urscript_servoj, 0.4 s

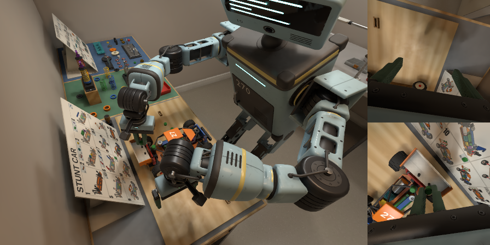R joints 114 1 -83 48 -95 95 -12, 620 -19 153, 0 0 -100, 87 -50 0, 15. L joints 117 34 -89 77 92 -93 -47, 595 229 157, 0 0 -100, 100 0 0, 110. Torso joints 424. Base. Camera 709 437 742, -35 -59 -73, -88 47 4
servoj([1.9968, 0.0104, -1.4502, 0.8461, -1.6540, 1.6549, -0.2146]) # right
rq_move(221) # right
servoj([2.0478, 0.6004, -1.5562, 1.3461, 1.5992, -1.6168, -0.8220]) # left
rq_move(0) # left
set_torso([0.424])
set_base([0.000, 0.000, 0.0000])

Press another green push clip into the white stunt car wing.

servoj([1.9817, 0.0007, -1.4577, 0.8237, -1.6620, 1.6376, -0.2271]) # right
rq_move(255) # right
